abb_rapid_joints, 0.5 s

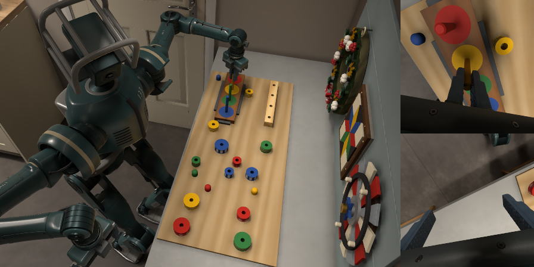R joints 29 105 -9 125 -67 98 -148, 291 -389 240, 0 0 -100, 0 100 0, 110. L joints 94 112 -93 110 89 -91 -111, 250 553 109, 0 0 -100, 94 -33 0, 11. Torso joints 344. Base. Camera 660 -531 1121, -30 56 -78, 88 48 0
T_ROB_R: MoveAbsJ [28.7,105.1,-9.3,125.1,-67.4,98.3,-148.3], vmax, fine, tool0;
T_ROB_R: g_MoveTo 110.0;
T_ROB_L: MoveAbsJ [93.6,112.2,-92.7,110.2,89.0,-91.0,-111.5], vmax, fine, tool0;
T_ROB_L: g_MoveTo 11.1;
Set_torso [344.1];
Set_base [0.0,0.0,0.0];

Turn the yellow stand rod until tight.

T_ROB_R: MoveAbsJ [28.6,105.1,-9.0,125.0,-67.3,98.5,-148.3], vmax, fine, tool0;
T_ROB_L: MoveAbsJ [91.9,112.1,-91.7,110.3,89.3,-90.4,-166.3], vmax, fine, tool0;
T_ROB_L: g_MoveTo 21.1;
Set_torso [343.3];
